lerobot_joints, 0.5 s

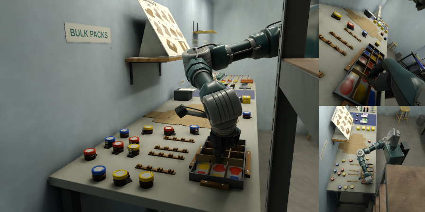R joints 78 -8 -106 90 -84 115 28, 332 89 54, -2 -9 -100, -25 -96 9, 0, tips 15 42 124, 24 53 126, 6 54 125, -10 43 56, -22 42 51. Torso joints 695. Base. Camera 427 739 367, 11 -97 -23, -99 -11 -3
{"j1.pos": 77.6, "j2.pos": -8.3, "j3.pos": -105.6, "j4.pos": 89.6, "j5.pos": -84.2, "j6.pos": 114.7, "j7.pos": 27.9, "grip.pos": 0, "thumb_x.pos": 14.6, "thumb_y.pos": 42.3, "thumb_z.pos": 124.1, "index_x.pos": 23.6, "index_y.pos": 53.2, "index_z.pos": 125.6, "middle_x.pos": 5.7, "middle_y.pos": 53.8, "middle_z.pos": 124.9, "ring_x.pos": -9.8, "ring_y.pos": 43.1, "ring_z.pos": 55.7, "little_x.pos": -22.0, "little_y.pos": 41.7, "little_z.pos": 50.9, "t1.pos": 694.7, "forward.pos": 0.0, "left.pos": 0.0, "turn_left.pos": 0.0}

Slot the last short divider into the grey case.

{"j1.pos": 77.1, "j2.pos": -8.7, "j3.pos": -106.0, "j4.pos": 88.4, "j5.pos": -84.2, "j6.pos": 114.7, "j7.pos": 27.7, "grip.pos": 0, "thumb_x.pos": 21.2, "thumb_y.pos": 82.5, "thumb_z.pos": 99.5, "index_x.pos": 18.3, "index_y.pos": 30.7, "index_z.pos": 114.0, "middle_x.pos": 4.7, "middle_y.pos": 33.8, "middle_z.pos": 112.9, "ring_x.pos": -9.9, "ring_y.pos": 43.3, "ring_z.pos": 55.6, "little_x.pos": -21.6, "little_y.pos": 41.7, "little_z.pos": 50.9, "t1.pos": 694.8, "forward.pos": 0.1, "left.pos": 0.0, "turn_left.pos": 0.0}
